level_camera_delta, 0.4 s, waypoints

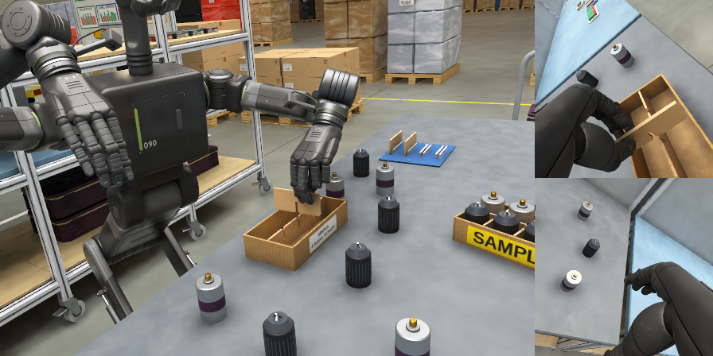R -256 204 630, 1 100 0, 66 0 -75, 96, tips 15 -12 123, 21 106 124, 4 106 125, -13 107 122, -28 104 102. L 47 357 804, -5 100 -7, 54 8 84, 0, tips 15 -39 123, 24 -53 125, 6 -52 125, -10 -43 56, -22 -42 51. Base. Camera 456, -3 36 93, 100 9 0

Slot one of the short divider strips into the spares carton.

R500500500500500500500t500500500 L498506500502507499500t500484494i498507497m499509496r500500500l501501501 B500500500
